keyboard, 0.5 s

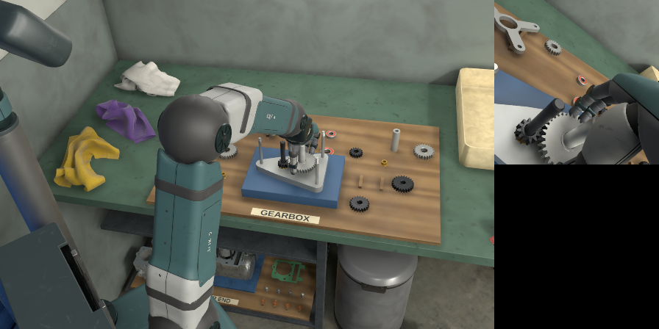R 72 845 950, -3 100 2, 51 0 86, 63, tips 15 3 124, 24 81 125, 6 82 125. Base. Camera 930, -5 67 74, 100 7 0

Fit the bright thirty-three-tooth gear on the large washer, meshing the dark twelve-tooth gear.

> a1 f11 x15
